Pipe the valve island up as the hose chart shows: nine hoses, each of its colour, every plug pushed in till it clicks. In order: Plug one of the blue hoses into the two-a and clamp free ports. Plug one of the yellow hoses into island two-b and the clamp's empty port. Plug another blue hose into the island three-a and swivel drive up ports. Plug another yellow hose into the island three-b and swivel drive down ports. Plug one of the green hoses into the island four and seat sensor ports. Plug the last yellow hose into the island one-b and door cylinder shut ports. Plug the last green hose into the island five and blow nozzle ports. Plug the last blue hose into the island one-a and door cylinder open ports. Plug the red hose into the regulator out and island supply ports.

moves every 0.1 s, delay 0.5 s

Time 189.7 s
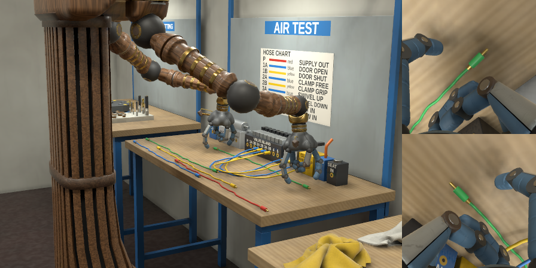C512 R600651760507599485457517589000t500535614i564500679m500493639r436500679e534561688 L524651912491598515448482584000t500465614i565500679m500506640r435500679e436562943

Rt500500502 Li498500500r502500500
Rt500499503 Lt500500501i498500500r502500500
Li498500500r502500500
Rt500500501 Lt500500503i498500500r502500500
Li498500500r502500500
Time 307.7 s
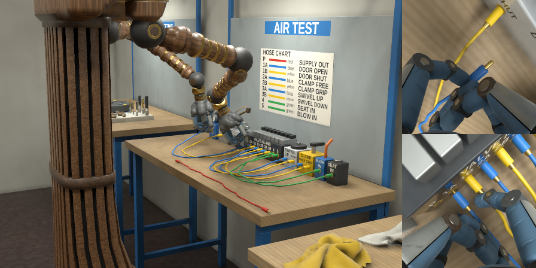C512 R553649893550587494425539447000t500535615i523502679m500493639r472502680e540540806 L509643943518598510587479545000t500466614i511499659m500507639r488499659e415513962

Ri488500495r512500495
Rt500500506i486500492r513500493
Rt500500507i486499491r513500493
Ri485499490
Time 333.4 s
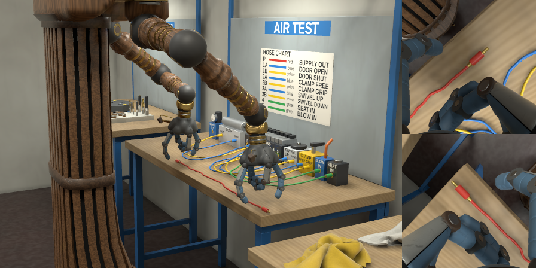C512 R553649693508598484456517588000t500535614i565500679m500493639r435500679e490520639 L478649846491599514448483583000t500465614i564500679m500507639r435500679e450566933

Lt500500501i499500500m500501500r501500500
Rt500499501 Lm500501498
Rt500500501 Lt500501502m500501498
Lt500501503i498500500m500501499r502500500
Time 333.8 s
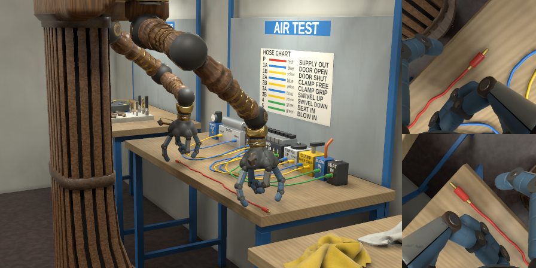C512 R553651693508598484456518588000t500535614i565500679m500494640r435500679e490523640 L478651846491598515452482586000t500465614i564500679m500507639r435500679e451566933

Rt500500501 Li498500500m500501499r502500500
Rt500499503 Lt500500501i498500500r502500500
Rm500499498 Li498500500r502500500
Lt500499500
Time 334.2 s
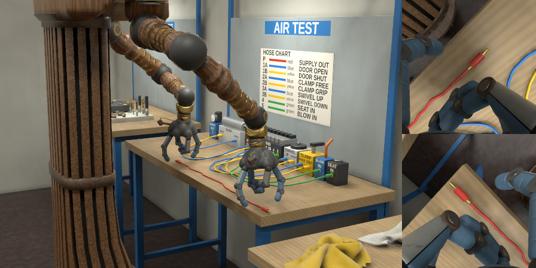C512 R553651693508598484456518588000t500535614i565500679m500494639r435500679e490523640 L478651846491598515452483586000t500465614i564500679m500507640r436500679e451566933

Rt500500501 Lt500500501i498500500r502500500
Lt500500503i498500500r502500500
Rt500500501 Li498500500r502500500
Li498500500r502500500
Rt500499503 Lt500501502i498500500r502500500
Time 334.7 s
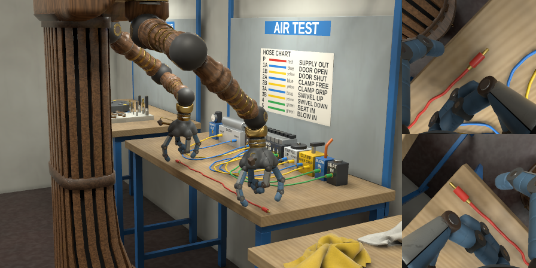C512 R553651693508598484456518588000t500535614i565500679m500494640r435500679e490523640 L478651846491598515452483586000t500465614i562500679m500507640r438500679e451566933

Ri499500500m500499500r502500500 Li498500500r502500500
Rm500499498r501500500 Lt500500501i498500500r502500500
Rt500500501 Li498500500r502500500
Ri498500500r502500500 Lt500500503i498500500r502500500
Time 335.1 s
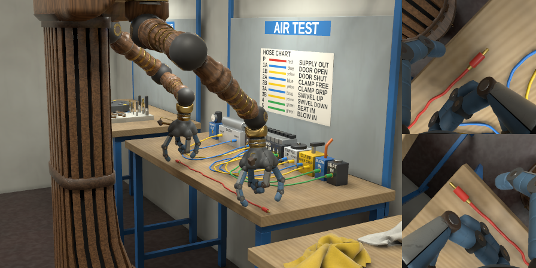C512 R553651693508598484456518588000t500535614i565500679m500494640r435500679e490523640 L478651846491598515452483586000t500465614i560500679m500506640r440500679e451566933

Rt500500501i498500500 Li498500500r502500500
Ri498500500r502500500 Li498500500r502500500
Rt500499503i498500500r502500500 Lt500501502i498500500r502500500
Ri498500500r502500500 Li498500499r502500499
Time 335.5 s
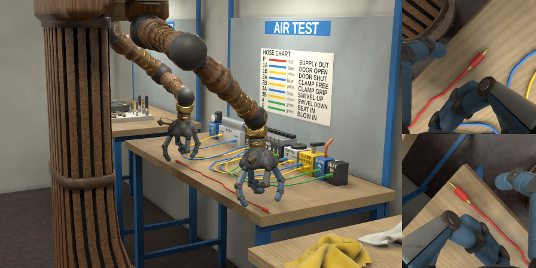C512 R553651693508598484456518588000t500535614i564500679m500494641r436500679e490523640 L478651846491598515452483586000t500465614i558500679m500506640r442500679e451566933

Ri498500500r502500500 Lt500501503i498500500m500501499r502500500
Rt500500502i498500500r502500500 Li498500500r502500500
Rt500500501i498500500r502500500 Li498500500r502500500
Ri498500500r502500500 Li498500500r502500500
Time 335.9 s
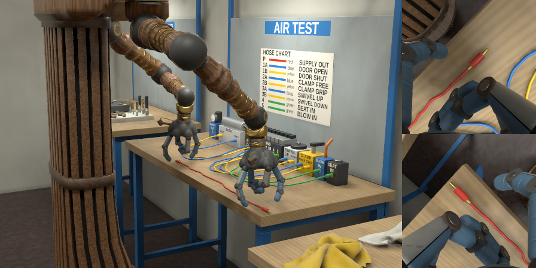C512 R553651693508598484456518588000t500535614i563500679m500494640r438500679e490523640 L478651846491598515452483586000t500465615i556500679m500506640r444500679e451566933

Rr502500499 Li498500500r502500500
Rt500499508i488500498m500494492r512500498 L498501501t500500507i488500497m500506491r512500497
R499500500r512500498 L498505501t500501504m500506491
R499501500t500499507i488500497r512500497 L498509502i489500497r511500497
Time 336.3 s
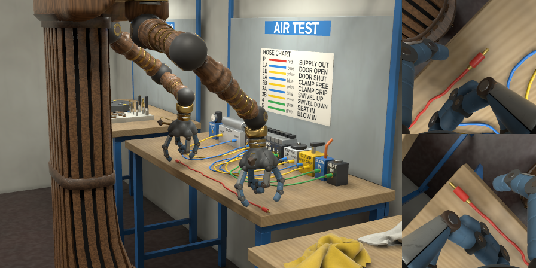C512 R553651693508598484456518588000t500535614i560500679m500494640r440500679e490523640 L478651846491598515452483586000t500465615i553500679m500506642r446500679e451566933

R499503500i489500497r511500497 L498510502i489500496r511500496
R499505500i489500497r511500497 L498509502i489500496m500506491r511500496
R500507499t500499505i489500496r511500496 L498509502t500500505i489500495r511500495
R500507499t500499504i489500496r511500496 L498509502t500500506i489500495r511500495
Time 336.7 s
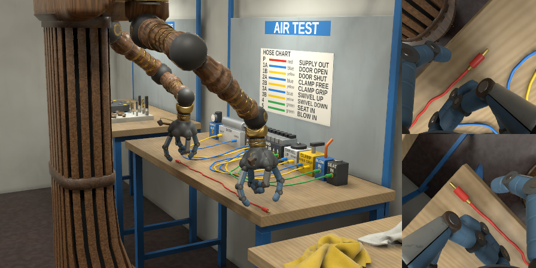C512 R553651693508598484456518588000t500535615i554500678m500494640r447500678e490523640 L478651846491598515452483586000t500465616i547500677m500505642r453500677e450566933

R499508499i489500495r511500495 L498510502i490500495r510500495
R499508499500499499500t500499505i490500495r510500495 L498510502t500500507i490500495r510500495
R500509499i490500495m500494492r510500495 L498509502i490500494r510500494
R500509499500500500500t500500507i490500495r510500495 L498509502t500501504i491499494r509499494
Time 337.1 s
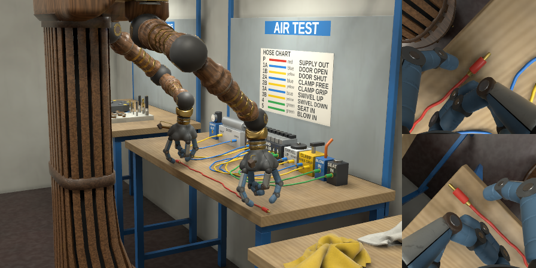C512 R553653693508598484456517588000t500535616i540500674m500494640r461500675e490524640 L478656847491598515452482586000t500466615i533500673m500507639r466500673e449567933

R500508499i490500494r510500494 L498507501i491499493r509499493
R500506499i491500494r509500494 L498505501i491499493r509499493
R499505500t500498504i491500494r509500494 Li492499493r508499493
R499504500t500498503i491500493r509500493 Lt500501505i492499493r508499493
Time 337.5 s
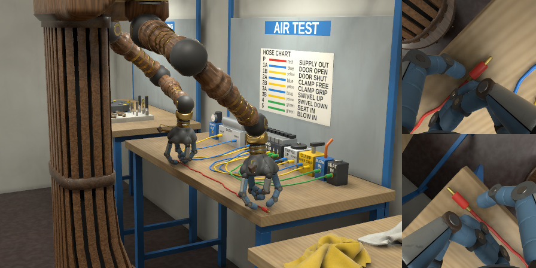C512 R553657692508598484455518588000t500535615i527500669m500494639r473500669e490527640 L477659848491598515452483586000t500465615i520500665m500506640r480500665e448568933

Ri492500493r508500493
Ri492500493r508500493 L499501500
Rt500500505i492500493m499494492r508500493 L499499500
Rt500500506 L499497500
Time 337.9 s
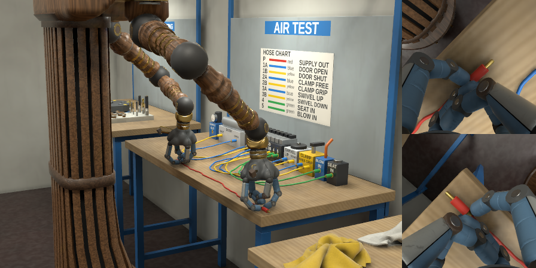C512 R554661692508598485455517588000t500535616i515500661m500494640r486500661e491529641 L477661848491599515452483586000t500465615i512500658m500507639r488500658e448569933

R499498500 L499494500
R499495500 L499490500
R499492500 L498487500
R498490500 L498485501
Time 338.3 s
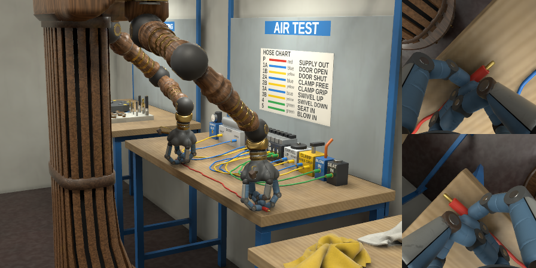C512 R554662692508598485455517588000t500534615i512500657m500493639r489500657e491530641 L477661848491598515452483586000t500466615i511500657m500507639r488500657e448569933

R498487500 L499482501
R499484500 L499481501
R499481501 L499487500
R499480500
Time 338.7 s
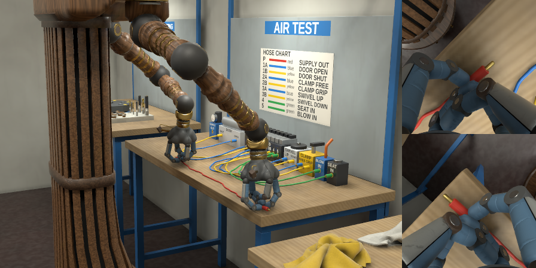C512 R554661692508598485455517588000t500535615i512500657m500493640r489500657e491529641 L477658848491598515452483586000t500466615i511499657m500507640r488499657e448568933

R499487500
hold
R499499500
L499500501
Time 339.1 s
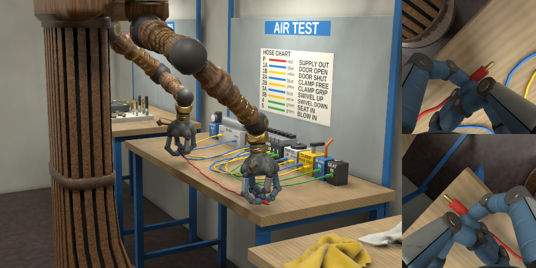C512 R554655692508598485455517588000t500535615i512500657m500493640r489500657e490526640 L477651848491599515451483586000t500465615i511499657m500507639r488499657e449565934

hold
hold
hold
R500497505500499500500 L500498503
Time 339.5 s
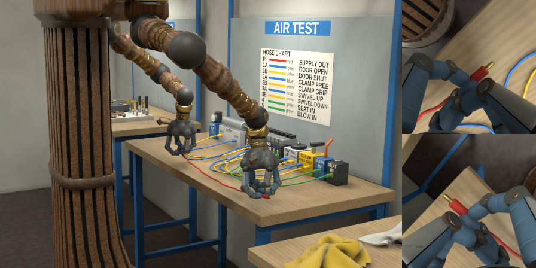C512 R554651692508598485455517588000t500535615i512500657m500493640r489500657e490522639 L477651848491598515452483586000t500466615i511499657m500507640r488499657e449565934

R502494512500497500500 L502496505500502500500
R505491522499495501500 L504494510500504500500
R508488531499493501500 L507492514500506500500
R510485540499491501500 L510490519500507500500
R511483544499490501500 L512488523500509500500
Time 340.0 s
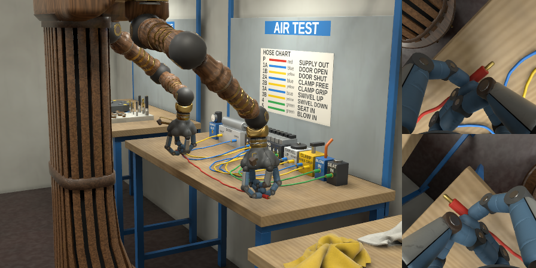C512 R554651692508598485455517588000t500535615i512500657m500493640r489500657e490522639 L477651848491598515452483586000t500465615i511499657m500507639r488499657e449565934

R511482545498490502500 L513486526501510500500
R511482545498490502500 L514485527501510499500e501471513
R511483546499490501500 L515484527501511500500
R511483545499490501500 L515484527501511500500
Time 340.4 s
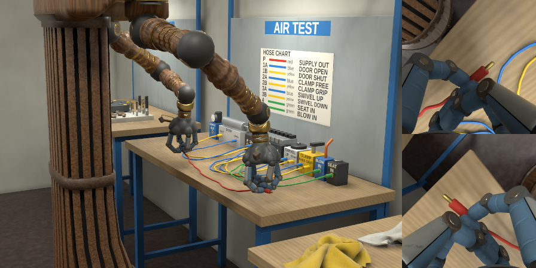C512 R556647700508598484449518584000t500535615i512500657m500493639r489500657e497521642 L479648852492598516457482588000t500466615i511499657m500507640r488499657e449561937

R509484545499490501500 L515484527501510500500
R506486547499490501500 L513485528501510500500
R501489549498490501500e536501537 L512487529500511500500
R496493550498490501500e536501541 L510489531500511500500
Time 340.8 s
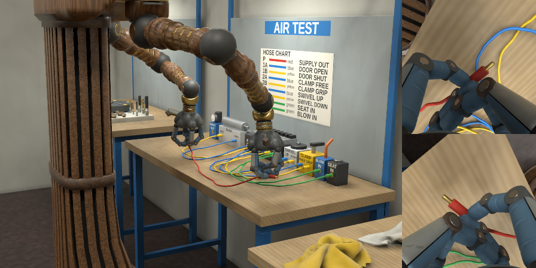C512 R562640720508598483436518575000t500535615i512500657m500493640r489500657e514519651 L486643863495598518470482594000t500466615i511499657m500507639r488499657e448550943

R492497552498490500500 L508491533501511499500
R489499552498490500500 L505494534501511499500
R488499552498490500500 L502496535501510499500
R488499552498489500500 L500498536501510499500
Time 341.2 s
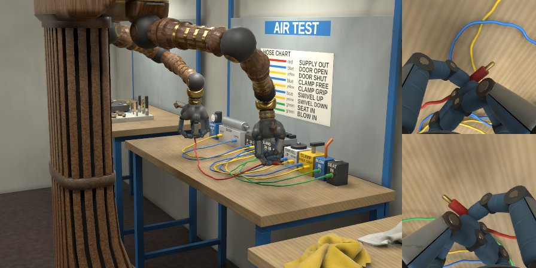C512 R567633740509598483425518564000t500535615i512500657m500493639r489500657e529518664 L493636875497598520486480597000t500466615i511499657m500507640r488499657e447538948

R488500553499489500500 L498499537501511499500
R488500553499490501500e522508554 L497500537501511500500e477481509
R489500552498490500500 L498500537501510500500e479482508
R489499552498490500500 L499500538501510499500e478484507
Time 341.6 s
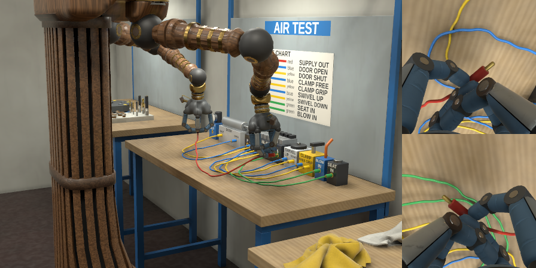C512 R565632763511598481416520551000t500535615i512500657m500493640r489500657e544520682 L498632889501598521503479598000t500466615i511499657m500507639r488499657e440528954

R488499552498490500500 L498500537501511499500e479484506
R488499552499490500500 L498499537501511499500
R488500551499490500500 L499499537500510499500
R489500551498490500500 L499499536500510499500
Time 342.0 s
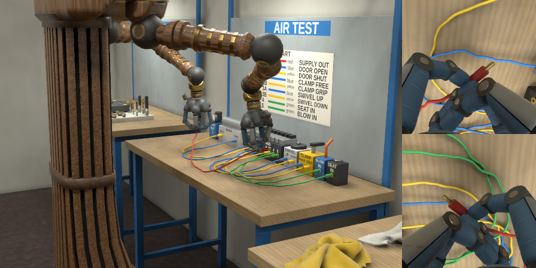C512 R561632786514597480409520536000t500535615i512500657m500493640r489500657e555524703 L498632905505598521519478596000t500466615i511499657m500507639r488499657e429520959

R489500551498490500500e500503558 L498500536501511499500
R489500551499490500500 L498500537501511500500
R489499551499489500500 L499499537501510500500
R489500551499489500500 L499499536501510499500
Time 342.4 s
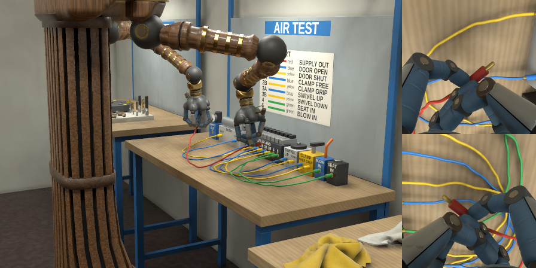C512 R557632809516596479404521521000t500535615i512500657m500493640r489500657e561527728 L499632922509597522534477591000t500466615i511499657m500507639r488499657e420512962

R489500551499490500500e488502555 L499500534501510499500
R489499550499490500500 L499501533501511499500
R490500549499490500500 L499504530501511499500
R490502546499490500500 L498507527501511499500e498499500
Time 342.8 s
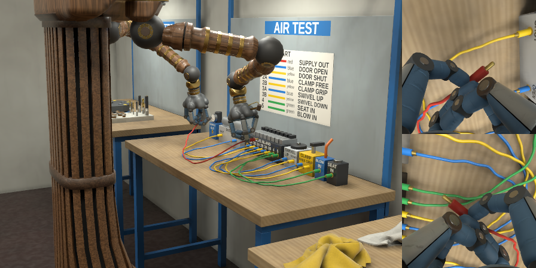C512 R553632833519596478402521505000t500535615i512500657m500493640r489500657e562529753 L499633939512597520549476584000t500466615i511499657m500507639r488499657e411507963

R490506542499489499500 L497510523501510499500
R490510537499489499500e479506540 L498512519501510499500
R491515531500490499500e480508533 L498515516501511499500e493520500
R492518527500489498500e480510529 L498516514501511499500e488528501
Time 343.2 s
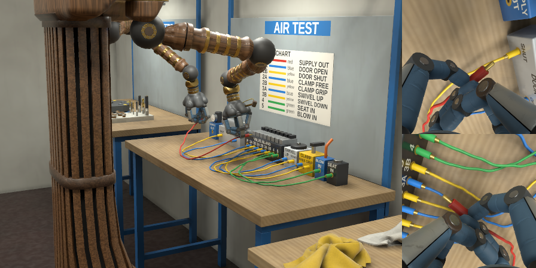C512 R548633856522595478403520489000t500535615i512500657m500493640r489500657e557530776 L499634955516597519561475575000t500466615i511499657m500507639r488499657e406503963

R492520524499489498500e479512528 L497517512501510499500e491525500
R492519524499490499500 L498515512501509499500e493523499
R493518521500491499500e479513523 L499512510501508499500e493522500
R494515518500492499500 L498510507501506499500e494520499
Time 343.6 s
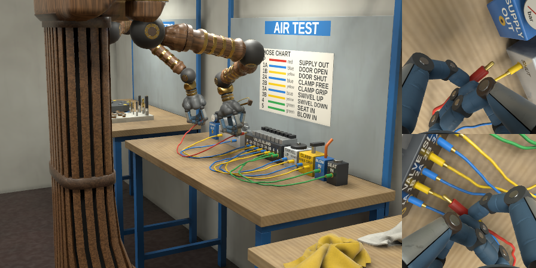C512 R544636876525594479406519473000t500535615i512500657m500493640r489500657e549532795 L499639966520597517573474564000t500465615i511499657m500507639r488499657e404504964

R495512511500494499500 L498508503501504499500
R499504507501496499500 L499501503501503499500
R499502502
L500499498500500500500
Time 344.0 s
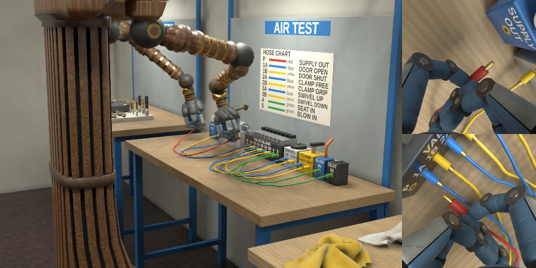C512 R541644888529594480411519458000t500535615i512500657m500493639r489500657e540536808 L498646973523596514582473551000t500466615i511499657m500507640r488499657e399514964

L500499498
hold
hold
hold
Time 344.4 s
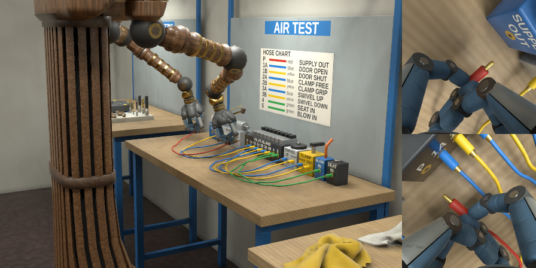C512 R540649895532593482416520450000t500535615i512500657m500493640r489500657e534539814 L498650975525596513585472545000t500465615i511499657m500507639r488499657e397518964

R500499498 L500498497
R500499497
hold
L500499498
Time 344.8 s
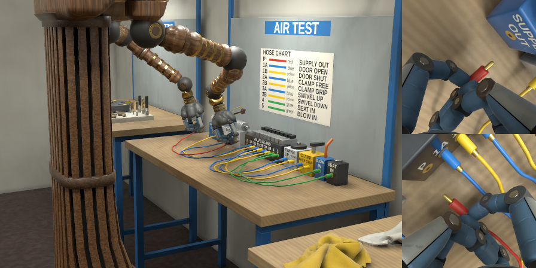C512 R540650895532593483416520449000t500535615i512500657m500493639r489500657e534540814 L498650975525596513585472545000t500466615i511499657m500507640r488499657e397518964

hold
hold
R503501499499500501500t500499505i494500496m500496495r505500496 L503501500500501501500t500500506i495500496m500504494r505500496
R507503501 L507503502499501502500t500501503m500504494
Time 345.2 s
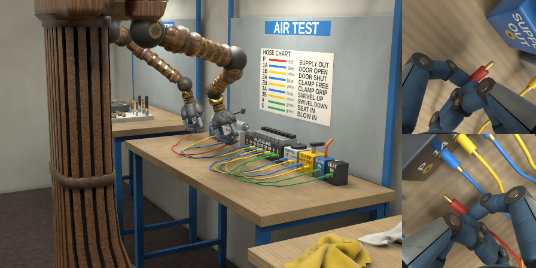C512 R540650895532593483416520449000t500535615i512500657m500493640r489500657e534539813 L498650975525596513585472545000t500465615i511499657m500507639r488499657e397518964

R511505503499501502500t500499507m500496495 L512505505499501503500m500504494
R514506504498501503500t500499505m500496494 L514507507499501504500
R514506504498501503500t500499502m500496494 L514508506499501504500t500501504i494500496
R512505503499501502500 L513506506499501503500
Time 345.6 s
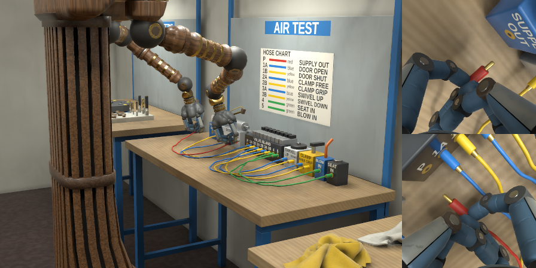C512 R540650895532593483416520449000t500535615i512500657m500493640r489500657e535539813 L498650975525596513585472545000t500466615i511499657m500507639r488499657e397519964

R509501502 L510502505
R506499501 L507500502500501500500
R505499501 L504498501
R504498501501500499500 L504497502501500499500
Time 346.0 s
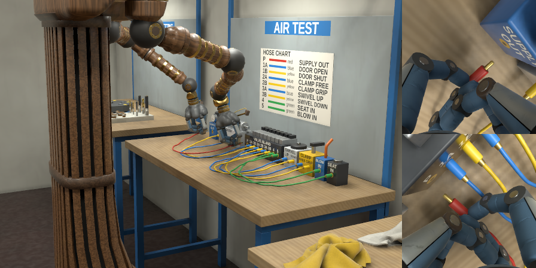C512 R544652897529594480415516450000t500534615i512500657m500493640r489500657e532542815 L503653977521597510587476544000t500466614i511499657m500507640r488499657e405521963

R503497501502499496500 L503495501502500497500
R503497501503498494500 L502494499503500495500e497498501
R504496502503498495500e499498503 L502494500503500495500
R505496502e496497505 L504495501502500496500
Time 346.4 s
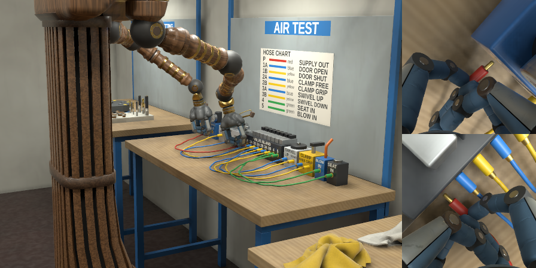C512 R549654898527594479414513451000t500534615i512500657m500493639r489500657e530544817 L508655980518598509588480543000t500466614i511499657m500507639r488499657e411524962

R506497502 L505496502
R506498502501500499500 L506497502t500500505
Rt500499503 L505497501501500499500t500500506
R502498499t500500504r504498497 L502498499i497502497r503502497
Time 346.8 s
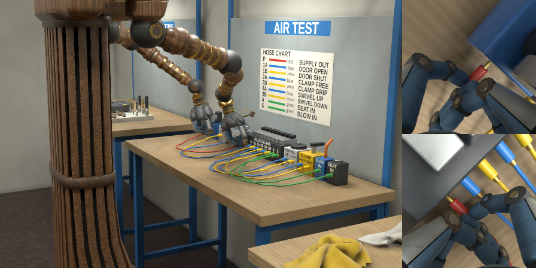C512 R551654899532593481416518450000t500534615i512501657m500493640r488501657e530543817 L509654981522597511587475542000t500466615i512498657m500507640r488498657e410523962

R500497498t500500505i496498497 L499498498t500500507
R499497498 L498498498i497502498
Rt500500506m500496494 L498498498t500502503
hold
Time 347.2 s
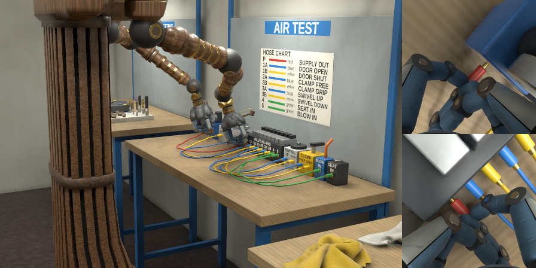C512 R552653900534593483417521449000t500534615i512503658m500493640r488502657e530542818 L510653981525596512586472542000t500466615i512496658m500507639r488496657e409523962

hold
hold
Lt500500504i506500504r494500504
Lt500500505i506501504r494501504
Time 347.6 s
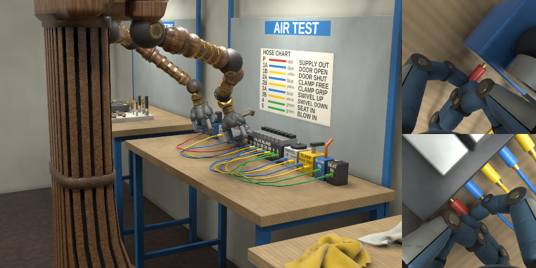C512 R552653900534593483417521449000t500535615i512502658m500493639r488502658e530542817 L511653981526596513586471541000t500465615i512496658m500507639r487497657e409523963

Lt500500506i506503504r494503504
Lt500500506i499503501m500504494r503502500
Li497502500r503501500
Lt500501503i497500500m500504494r503500500
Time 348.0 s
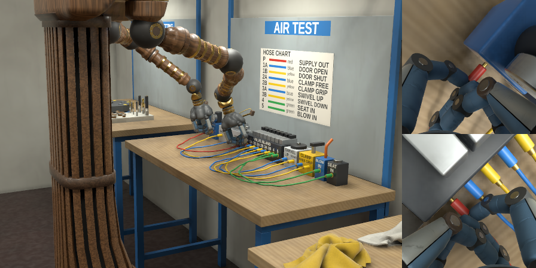C512 R552653900534593483417521449000t500535615i512502658m500493639r488502658e531542817 L510653981526596513586471541000t500466614i512497658m500508639r487497657e408523963

Li497500500r503500500
Li497500500r503500500
Li497500500r503500500
Lt500501504i497500500r503501500
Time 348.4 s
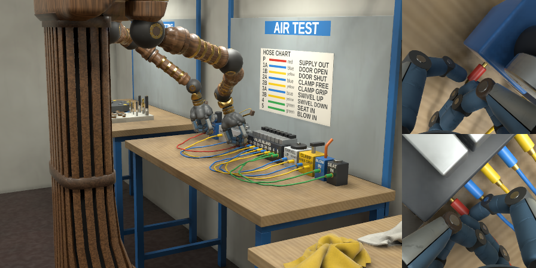C512 R552653900534593483417521449000t500535615i512502658m500493639r488502658e531542817 L510653981526596513586471541000t500465615i516500662m500507640r483500661e408522963

Lt500501505i497500500r503501500
Lt500500506
Rt500499504i506500504m500496494r494500504 Lt500500507i497501500r503501500
Ri506499504r494499504
Rt500499506i505497504r494497504
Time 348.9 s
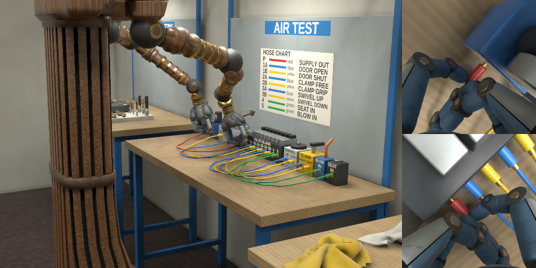C512 R552653900534593483417521449000t500535615i512502658m500493639r488502658e530542817 L510653981526596513586471541000t500466614i514500663m500507639r486500662e408522963

Rt500499507i497498500r501498501
Rt500499506i497499500r503499500
Rt500498503i497500500m500496494r503500500
Ri497500500m500496494r503500500
